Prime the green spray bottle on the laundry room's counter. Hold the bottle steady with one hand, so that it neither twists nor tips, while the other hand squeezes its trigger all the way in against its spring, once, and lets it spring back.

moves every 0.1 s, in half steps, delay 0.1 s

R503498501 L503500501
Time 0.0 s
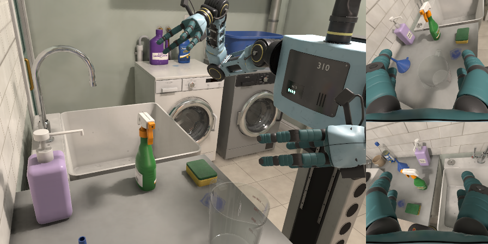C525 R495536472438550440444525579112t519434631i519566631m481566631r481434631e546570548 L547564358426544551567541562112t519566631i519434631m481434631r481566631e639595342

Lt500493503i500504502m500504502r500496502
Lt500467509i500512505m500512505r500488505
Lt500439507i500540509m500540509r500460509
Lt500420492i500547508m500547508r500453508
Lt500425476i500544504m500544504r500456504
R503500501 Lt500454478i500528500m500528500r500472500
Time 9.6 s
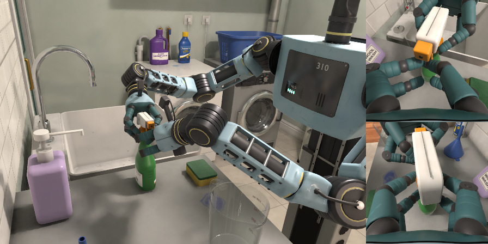C525 R477590421523551417404500473023t519480630i519519631m481514630r481484630e524583511 L483590410443553563574500567000t501496631i519487605m481488606r481512606e583590357

R508502489 Lt500507503
Lt500507503
L501498506t500507503
Lt500508503
L503498501
R507502492 L506498495
R506502495 L510498484t500508503
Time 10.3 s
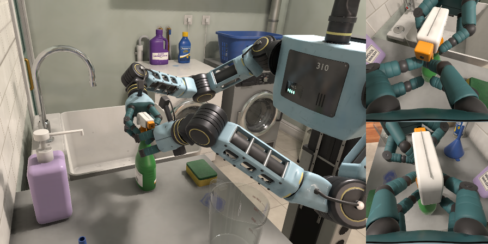C525 R477590421523551417404500473023t519480630i519519631m481514630r481484630e524583511 L482590410443553563574500567000t501498632i519487605m481488606r481512606e583590357

R505502496 L513498476t500508503
R504502498 L516496468t500508502e513504490
R504500498 L518494463t500509502
R504500498499500498500 L518490463t501506502
R502498499t499524489i500462476 L517486466t500497499
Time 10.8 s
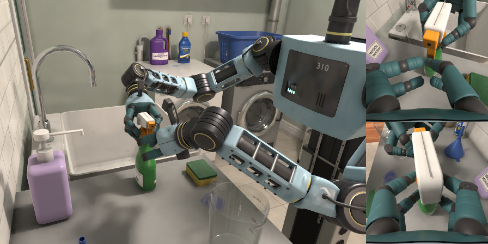C525 R477590421523550417404500473023t519480630i519519631m481513630r481484630e524583511 L485589404443553563574500567002t501505634i519487605m481488606r481512606e585591355

L513488476t500493498
hold
hold
Rt500521491i501465479m501469482r501533481
Rt500524489i501462475m501466478r501536477
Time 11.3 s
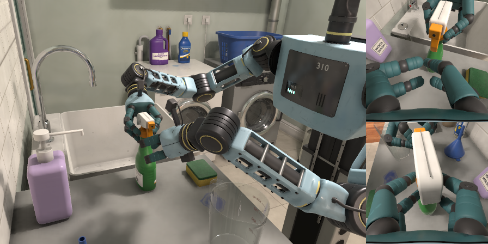C525 R477590421524551417404500473023t519479630i519519631m481514630r481484630e523583511 L487587400443553563574500567000t501500633i519487605m481488606r481512606e587590352

Rt500522491i501464479m501469481r501533480
Rt500511496i500480492m500483492r500518492 L506496493
Rt499500500i500501500m500500501r500500501 L508492485
Rt500498500i500502500m500502500r500498500 L516486473
Rt500496500i500504500m500504500r500496500 L522478463
Rt500490500i500511500m500515500r500486500 L529470458
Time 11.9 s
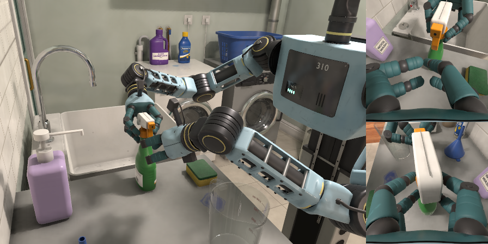C525 R477590421524550417404500473029t519477630i519521631m481516631r481482631e524583511 L488586397443553563574500567000t501500633i519487605m481488606r481512606e588590351

Rt500475500i500525499m500531499r500471499 L532464456
R502496508t500475501i500525500m500530500r500470500 L536460459
R498488523t500485501m500521500r500480500 L538456462e512492479
R492476553i500509500 L538456467
R484464585r500498500 L536456474
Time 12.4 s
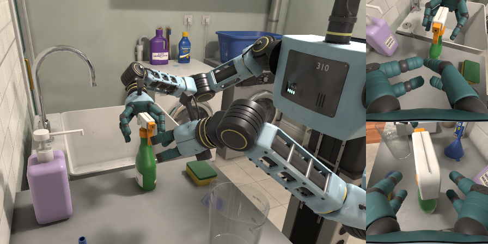C525 R477589423524550417404500473079t519451631i519546631m481546631r481453631e524583511 L495578388443553563574500568000t501500633i519487605m481488606r481512606e592588345

R478454610 L533460480
R477448621 L527466487
R479450611e502474537 L522474490
R483460587e500478524 L514480493
R491474555 L509488496
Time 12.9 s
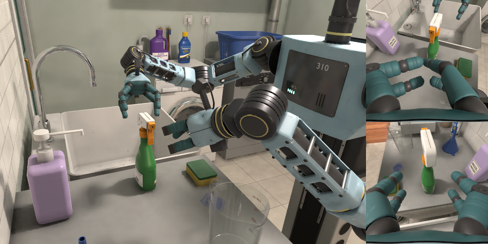C525 R472580445523550416404500473080t519452632i519548631m481548631r481452631e525578522 L500571385443553563574500567000t501500633i519487605m481488606r481512606e594587342

hold
R501494511
L504498498
R503498501
hold
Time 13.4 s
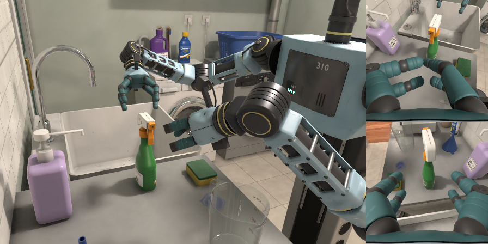C525 R471578450524550417404500473080t519452632i519548631m481548631r481452631e525576524 L501570384443553563574500567000t501500633i519487605m481488606r481512606e594586341

hold
hold
hold
hold
hold
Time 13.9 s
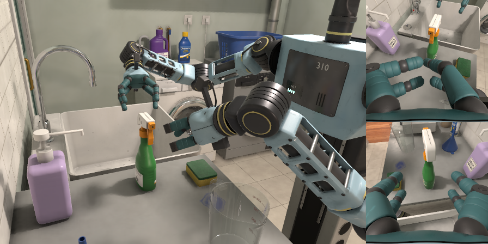C525 R471578450524550417404500473080t519452632i519548631m481548631r481452631e525576524 L501570384443553563574500567000t501500633i519487605m481488606r481512606e594586341

hold
hold
hold
hold
hold
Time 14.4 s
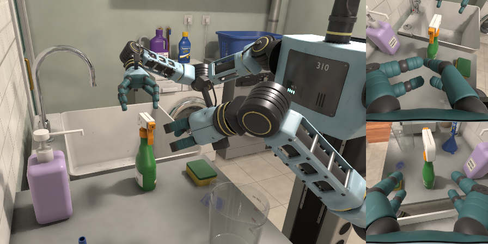C525 R471578450524550417404500473080t519452632i519548631m481548631r481452631e525576524 L501570384443553563574500567000t501500633i519487605m481488606r481512606e594586341

done
